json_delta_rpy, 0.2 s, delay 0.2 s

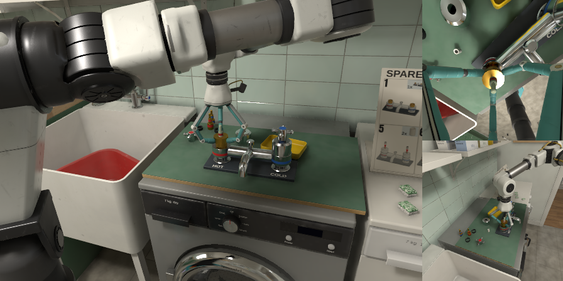R 313 -472 922, 0 0 -100, -94 33 0, 37, tips 0 -24 166, 23 13 167, -21 13 167. Base. Camera -461 -253 1383, 85 -21 -48, -27 -96 -6

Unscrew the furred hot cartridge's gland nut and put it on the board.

{"arm": {"position": {"x": -0.3, "y": 0.1, "z": 0.1}, "rotation": {"roll": -0.2, "pitch": 0.2, "yaw": 26.1}, "grip": 0.13}}
